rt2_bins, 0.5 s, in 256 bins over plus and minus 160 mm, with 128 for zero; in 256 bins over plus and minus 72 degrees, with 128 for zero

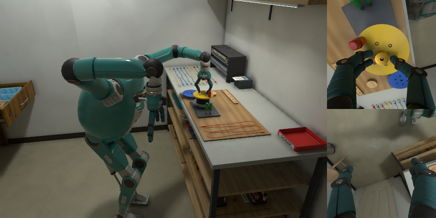R 367 -485 296, 0 0 -100, 0 100 0, 126, tips 0 -75 146, 12 74 147, -12 74 147. L 492 313 133, 1 0 -100, -100 6 -1, 38, tips 0 28 145, 12 -27 147, -12 -27 147. Base. Camera 592 -1274 785, -21 87 -45, 97 22 -2

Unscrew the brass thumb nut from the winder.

0 128 128 128 128 128 128 0 128 128 128 128 128 128 128 128 128 128 128 128 128 128 141 211 128 124 127 128 133 128 128 133 127 128 128 128
